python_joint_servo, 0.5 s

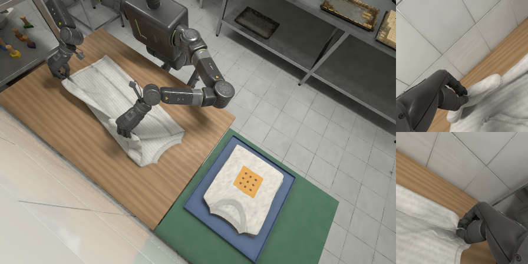R joints -47 133 50 124 52 -67 101, 522 -223 63, 15 -4 -99, 96 -24 15, 0, tips 14 37 125, 20 50 126, 4 50 125, -12 47 122, -28 49 109. L joints 95 63 -77 113 59 -57 43, 576 244 118, 26 -7 -96, -93 23 -27, 0, tips 16 -38 125, 23 -51 126, 6 -50 125, -13 -47 122, -28 -49 110. Torso joints 186. Base. Camera 751 639 945, -40 -14 -91, -55 82 11
right.servo_j([-0.820, 2.322, 0.866, 2.158, 0.908, -1.170, 1.764])
right.gripper.move(0.000)
right.move_thumb(0.014, 0.037, 0.125)
right.move_index(0.020, 0.050, 0.126)
right.move_middle(0.004, 0.050, 0.125)
right.move_ring(-0.012, 0.047, 0.122)
right.move_little(-0.028, 0.049, 0.109)
left.servo_j([1.654, 1.107, -1.343, 1.965, 1.024, -0.994, 0.745])
left.gripper.move(0.000)
left.move_thumb(0.016, -0.038, 0.125)
left.move_index(0.023, -0.051, 0.126)
left.move_middle(0.006, -0.050, 0.125)
left.move_ring(-0.013, -0.047, 0.122)
left.move_little(-0.028, -0.049, 0.110)
torso.move(0.186)
base.move(0.000, 0.000, 0.000)

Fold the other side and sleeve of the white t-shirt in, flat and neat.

right.servo_j([-0.812, 2.185, 0.806, 2.288, 0.718, -1.057, 1.679])
right.move_thumb(0.017, 0.059, 0.116)
right.move_index(0.019, 0.037, 0.120)
right.move_middle(0.004, 0.046, 0.123)
right.move_ring(-0.012, 0.048, 0.122)
right.move_little(-0.028, 0.050, 0.109)
left.servo_j([1.555, 1.245, -1.350, 2.113, 0.925, -0.866, 0.787])
left.move_thumb(0.019, -0.072, 0.108)
left.move_index(0.018, -0.029, 0.116)
left.move_middle(0.005, -0.040, 0.120)
